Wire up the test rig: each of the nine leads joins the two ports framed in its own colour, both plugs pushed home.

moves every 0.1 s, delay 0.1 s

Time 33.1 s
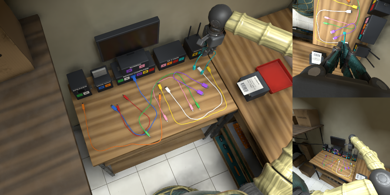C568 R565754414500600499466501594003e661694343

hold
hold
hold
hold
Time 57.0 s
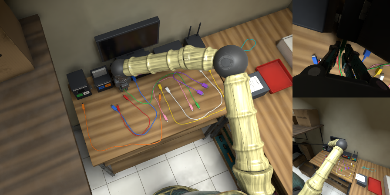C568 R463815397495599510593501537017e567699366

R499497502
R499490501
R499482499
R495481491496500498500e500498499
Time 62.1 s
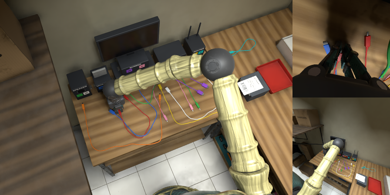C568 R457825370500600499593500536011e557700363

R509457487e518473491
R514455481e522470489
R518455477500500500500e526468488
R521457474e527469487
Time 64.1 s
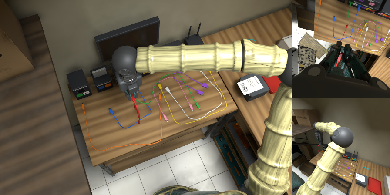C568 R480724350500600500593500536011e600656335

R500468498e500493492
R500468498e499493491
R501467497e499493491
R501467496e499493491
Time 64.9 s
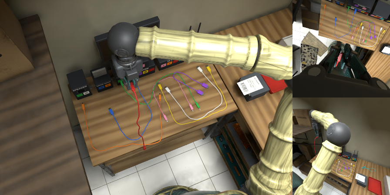C568 R482695347500600500593500536011e600650327

R501487496
R501496499
hold
R500500500
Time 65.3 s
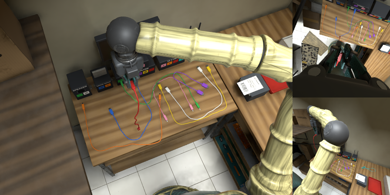C568 R482690346500600500593500536011e600649326

hold
hold
R499500500
R499500500
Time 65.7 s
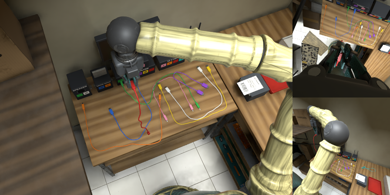C568 R482690346500600500593500536011e600649326

hold
hold
hold
hold
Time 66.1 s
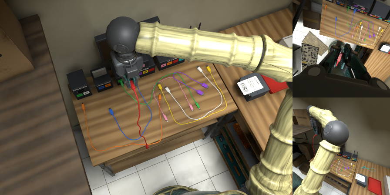C568 R482691346500600500593500536011e599649326

hold
hold
hold
hold
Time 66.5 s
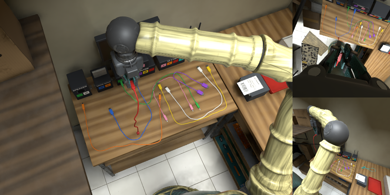C568 R482691346500600500593500536011e599649326

hold
hold
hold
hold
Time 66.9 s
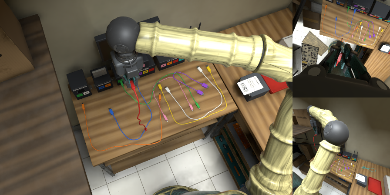C568 R482691346500600500593500536011e599649326

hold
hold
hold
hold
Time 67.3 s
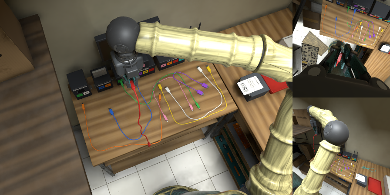C568 R482691346500600500593500536011e599649326

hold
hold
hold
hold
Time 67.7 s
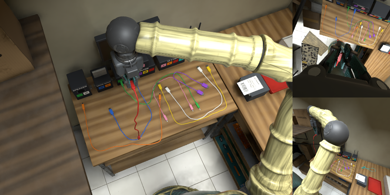C568 R482691346500600500593500536011e599649326

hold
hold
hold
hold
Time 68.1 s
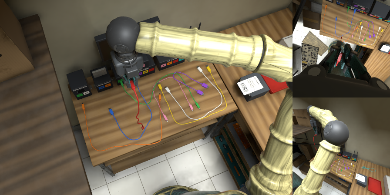C568 R482691346500600500593500536011e599649326

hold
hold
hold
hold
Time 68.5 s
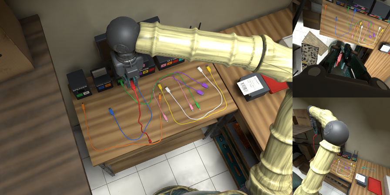C568 R482691346500600500593500536011e599649326

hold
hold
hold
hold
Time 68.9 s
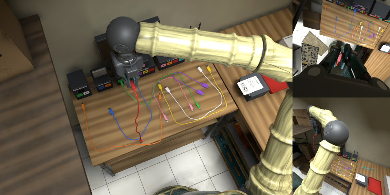C568 R482691346500600500593500536011e599649326

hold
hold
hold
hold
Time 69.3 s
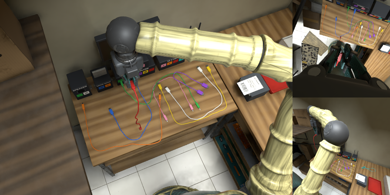C568 R482691346500600500593500536011e599649326

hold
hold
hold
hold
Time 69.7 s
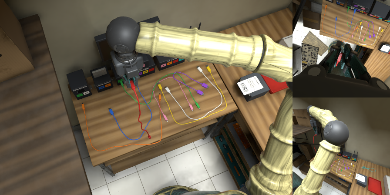C568 R482691346500600500593500536011e599649326

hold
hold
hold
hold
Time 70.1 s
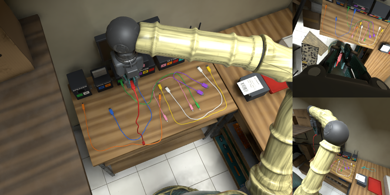C568 R482691346500600500593500536011e599649326

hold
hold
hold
R504500502500501500500
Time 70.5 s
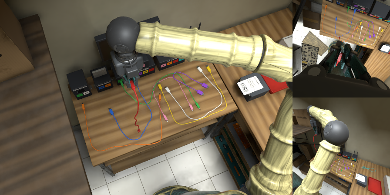C568 R482691346500600500593500536011e599649326

R510500506500502500500
R516499511500503500500
R521499515500505500500e517504503
R526499519500506499500e522506504
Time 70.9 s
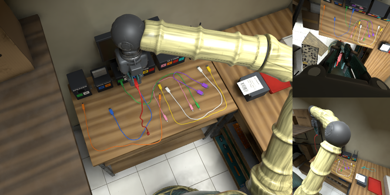C568 R486690348500600500594500533011e603649326

R531500523500507499500e525506503
R537500527500508500500e529506502
R541499529500509500500e532507501
R544498531500510500500e533508500
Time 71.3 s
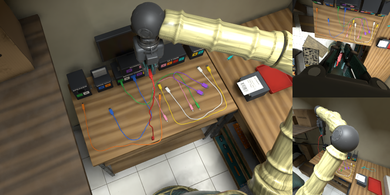C568 R499691358500600500597500523011e614652327

R545499532500510499500e531509500
R545499532500510499500e530510500
R544499532501510499500e528510500
R544499532501510499500e527510500
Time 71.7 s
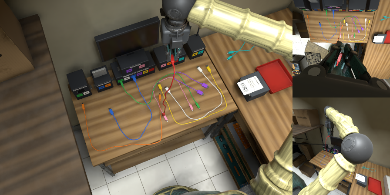C568 R519690372500600499600501508011e628656328

R545499532500510499500e525510499
R545499532500510500500e524511499
R544499532500510500500e522511499
R544498532501510499500e520510500
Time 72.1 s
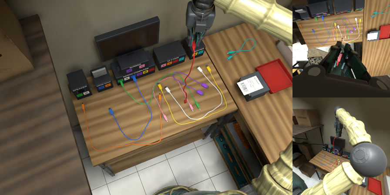C568 R539690386499600499600501493011e640661328

R544499532501510499500e518510500
R544499532500510499500e516510500
R544499533500510499500e514510501
R544499533501510499500e513509502
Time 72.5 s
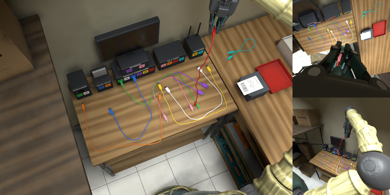C568 R558690400500600499598500478011e648666328

R544499533501510499500e511509502
R544499532500510500500e509508502
R544499532500511499500e507508503
R544501532501512499500e505508504
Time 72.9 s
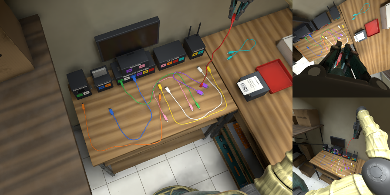C568 R580690416499600499592500461011e654671329

R544503533501513499500e504508505
R543507531501510499500e504509506
R543512531501507499500e505511507
R541519530500506499500e505513508
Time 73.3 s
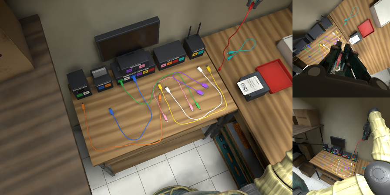C568 R600692430500600500585500447011e656675332

R541523528500507500500e507514508
R539526525501506500500e510516507
R540529522501505499500e512518506
R539532518
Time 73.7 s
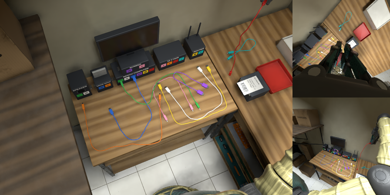C568 R616701441499600499580500440011e659680334

R537535515
R537536514
R538536513e517522502
R538536513e517523503
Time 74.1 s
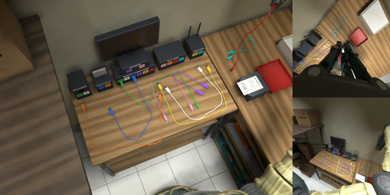C568 R633717448500600499579499438011e665688336

R538537512
R537537512
R537537512
R536536514501498500500
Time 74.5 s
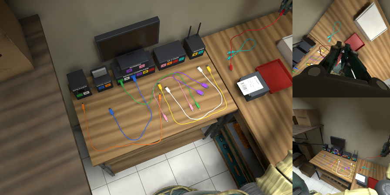C568 R650733454500600499579499438011e671697337

R534538515501496500500e505522508
R532540516500492500500e502524511
R531540517500488499500e498523513
R529540518501486499500
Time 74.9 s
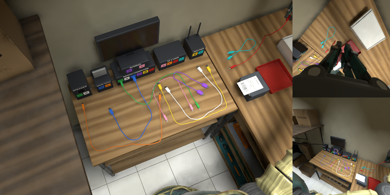C568 R668753461500600499584500445011e672708343

R526542519501484500500
R516540519501477500500
R504538519501470499500
R491532517501463499500
